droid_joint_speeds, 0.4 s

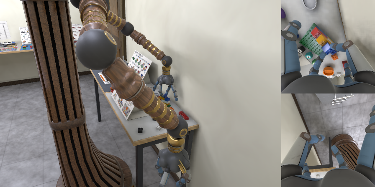R joints 106 82 -140 98 70 -42 -122, 256 -690 118, 0 0 -100, -59 81 0, 41, tips 0 -31 179, 146 0 157, 0 30 179, -145 0 159. L joints 28 61 -114 76 64 -63 -97, 647 93 91, 0 0 -100, 92 39 0, 24, tips 0 22 178, 115 0 177, 0 -22 178, -116 0 177. Torso joints 613. Base. Camera -112 -1227 864, 34 82 -45, 92 -38 0

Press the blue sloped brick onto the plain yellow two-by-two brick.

[0.00, 0.00, 0.00, 0.00, 0.00, 0.00, 0.00, 0.79, 0.000, 0.000, 0.000, 0.000, 0.000, 0.000, 0.000, 0.000, 0.000, 0.000, 0.000, 0.000, 0.00, -0.01, 0.00, -0.02, 0.00, 0.01, -0.01, 0.95, 0.000, 0.000, 0.000, 0.000, 0.000, 0.000, 0.000, 0.000, 0.000, 0.000, 0.000, 0.000, 0.000, 0.000, 0.000, 0.000]
